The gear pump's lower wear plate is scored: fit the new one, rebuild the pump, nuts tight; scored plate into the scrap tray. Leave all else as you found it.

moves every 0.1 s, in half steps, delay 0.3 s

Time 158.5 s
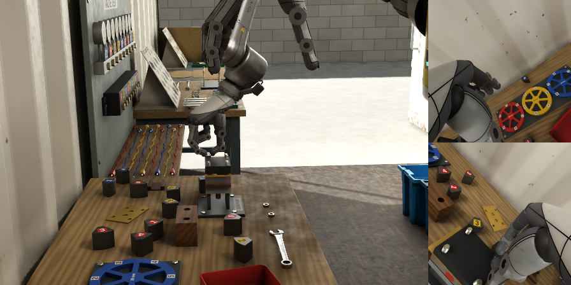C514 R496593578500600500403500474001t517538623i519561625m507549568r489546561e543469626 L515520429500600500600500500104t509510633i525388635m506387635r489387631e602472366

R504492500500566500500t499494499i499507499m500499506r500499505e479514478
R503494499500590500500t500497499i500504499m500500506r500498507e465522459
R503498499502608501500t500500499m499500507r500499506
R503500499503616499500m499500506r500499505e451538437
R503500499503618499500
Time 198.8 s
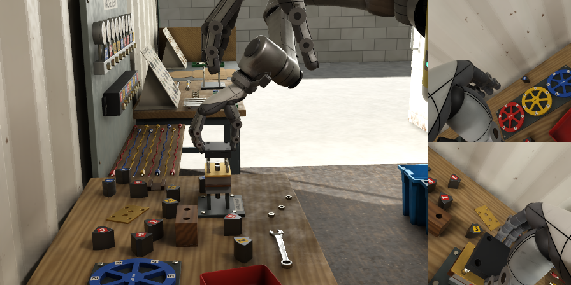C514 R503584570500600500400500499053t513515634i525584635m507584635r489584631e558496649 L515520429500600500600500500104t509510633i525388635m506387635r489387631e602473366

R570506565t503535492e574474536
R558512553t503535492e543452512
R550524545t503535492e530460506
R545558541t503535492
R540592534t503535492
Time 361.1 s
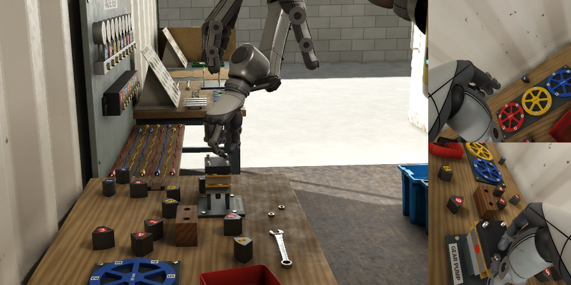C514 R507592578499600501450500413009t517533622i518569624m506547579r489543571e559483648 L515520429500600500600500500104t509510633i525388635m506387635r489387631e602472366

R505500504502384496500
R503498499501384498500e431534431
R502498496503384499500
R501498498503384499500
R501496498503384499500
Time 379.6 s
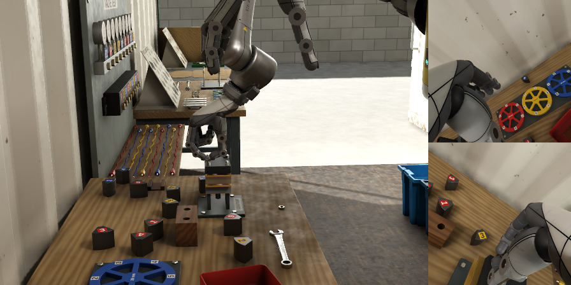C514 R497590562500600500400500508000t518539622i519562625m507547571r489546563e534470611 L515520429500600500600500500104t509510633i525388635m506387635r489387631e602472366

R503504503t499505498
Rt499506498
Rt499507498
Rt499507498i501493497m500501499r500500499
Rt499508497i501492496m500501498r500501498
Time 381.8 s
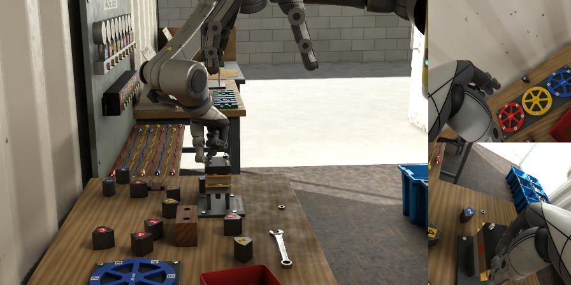C514 R497592563500600500568500573000t518538622i519561624m507549568r489547560e524497598 L515520429500600500600500500104t509510633i525388635m506387635r489387631e602472366

R503506499497618501500t500511496e523532562
R503504499498620499500t500511496
R501504498500620500500t500511496
R500504500499620502500t500511496
R500504500497620501500t500511497
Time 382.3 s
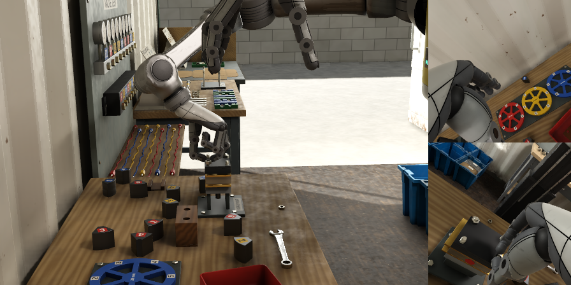C514 R497592563500600500597500475001t518538622i519561624m507549568r489547560e529506614 L515520429500600500600500500104t509510633i525388635m506387635r489387631e602472366

R499504502497620501500t500511497
R497504501498620499500t500511497
R497506501498620499500t499511496e554470562
R498506504499622502500t499510496
R498506504499612502500t499511496
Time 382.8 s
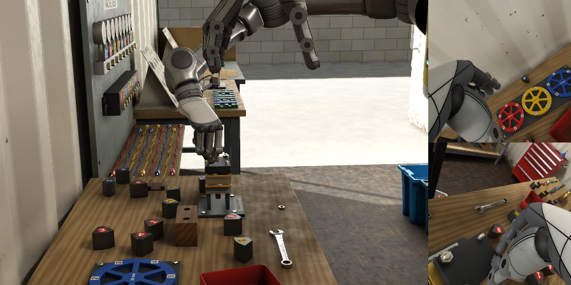C514 R497592563500600501524501403000t518539622i519562624m507549568r489547560e544505637 L516520429500600500600500500104t509510633i525388635m506387635r489387631e602472366

R499506502497596501500t499510497
R500504500496584500500t499510497
R500502500497576501500t499511497i502490496e447394401
R499502502500566500500t499511497e464438428
R499504506503560499500t500512496e478478460
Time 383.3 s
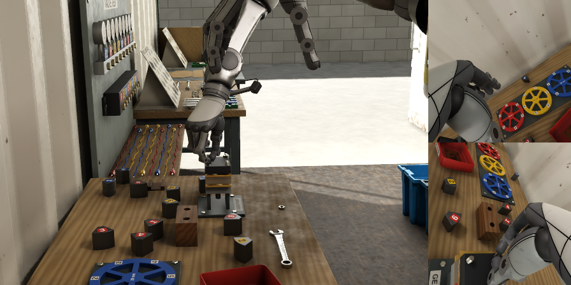C514 R497592562500600500442500419000t518539622i519562624m507549568r489547560e548489639 L516520429500600500600500501104t509510633i525388635m506387635r489387631e602472366

R501504507502556501500t499512496e485500478
R501504507502564501500t499512496e485514485
R500504504502586501500t499512496e482542492
R500504504502608501500t499511496e478574501
R502504505501618498500t500512496i501492496e473600491
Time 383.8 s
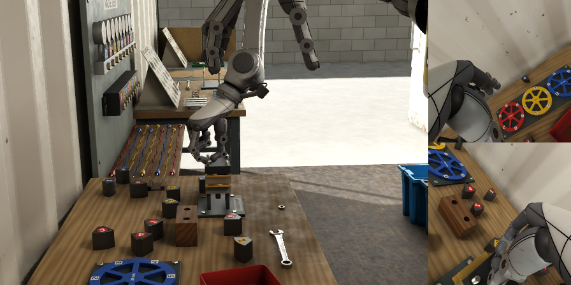C514 R497592562500600499405500470000t518538622i519561624m507549568r489547560e540474624 L515520429500600500600500500104t509510633i525388635m506387635r489387631e602472366

R504504506501616498500t500512496
R507504505503602499500t500512496
R507504503502580501500t499512496
R507504503502546501500t500511496
Rt500511496
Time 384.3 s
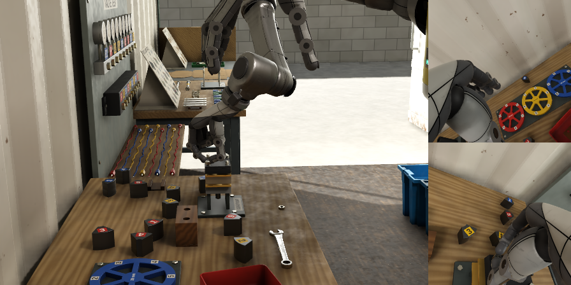C514 R497592563500600499421501561000t518538623i519561624m507549568r489547560e532491618 L515520429500600500600500500104t509510633i525388635m506387635r489387631e602472366

Rt500511496
Rt500511496
R504498502500500500500t500511496
Rt500511496
Rt500511495i502490495
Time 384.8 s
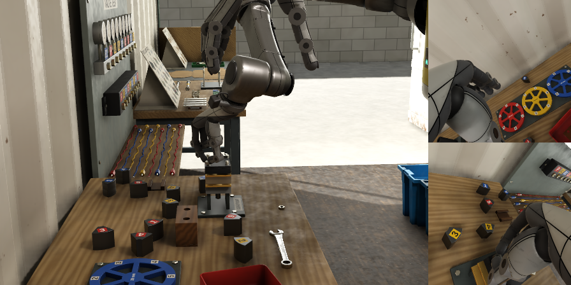C514 R497592562499600500435500576000t518539623i519561624m507549568r489547560e530492615 L515520429500600500600500500104t509510633i525388635m506387635r489387631e602472366

Rt500511495
Rt499511495
R502498501t499510496
Rt499510496
Rt499510496
Rt500509496i501492496
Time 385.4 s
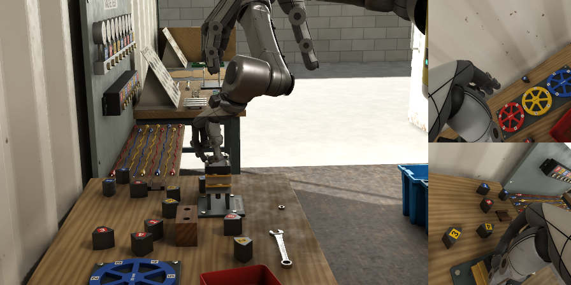C514 R497592562500600500435500576000t518539623i520562625m507549568r489547560e530492615 L515520429500600500600500500104t509510633i525388635m506387635r489387631e602472366

R503502503500502500500t499504499i500496499
R505504504500506500500t500499500i500501500
R505504504501502498500
R505504504501496498500i500501500
R503500503500492500500t500498500i500501500
R503498503500486500500t500497500i500503500
R503494503500464500500t499494500i499507500m500499502r500499502
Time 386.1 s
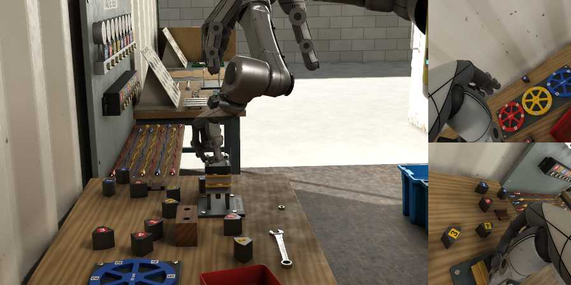C514 R497592563500600500435500576001t518538623i520563624m507549568r489547560e530493615 L515520429500600500600500500104t509510633i525388635m506387635r489387631e602472366

R501492503498436499500m500498507r500498505e526484546
R501494503498410499500i499504499m500498508r500499506e539480562
R501496503497394501500i499500499m500499508r500499506
R503498503497386501500m500500505r500499505
R503498503497382501500m500500504r500498504
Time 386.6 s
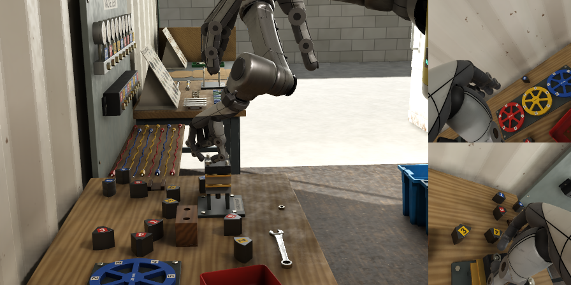C514 R497592563501600501414500550009t517533623i519569624m507547572r489545564e533491620 L515520429500600500600500500104t509510633i525388635m506387635r489387631e602472366

R503498503497380501500r500499503
R501498503498380499500
R501498503498382499500
R500496500496382500500
R500496500496382498500e467492460
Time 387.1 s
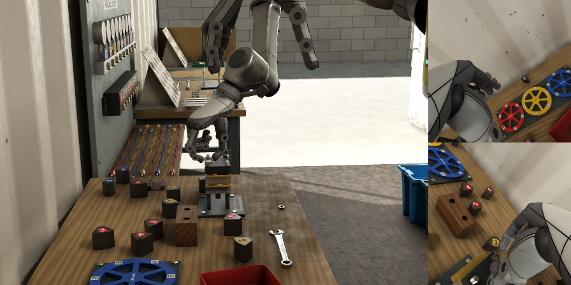C514 R497592563500600501419501442009t517532623i518569624m507547580r489543571e548486639 L515520429500600500600500500104t509510633i525388635m506387635r489387631e602472366

R500496500498382499500
R502498501501382498500e451532446
R503496499501382498500e448552443
R503500503501382498500
R502500501501382498500
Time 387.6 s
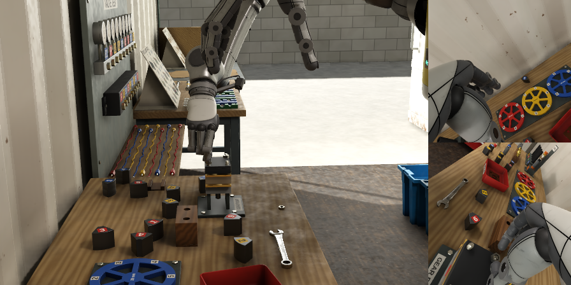C514 R496591562499600500512500401009t517532623i518569624m507547580r489543571e541485630 L515520429500600500600500500104t509510633i525388635m506387635r489387631e602472366

R503498499503382499500
R503496497503382499500
R503496497503382499500e461516407
R503496497503384499500
R504498500503382499500
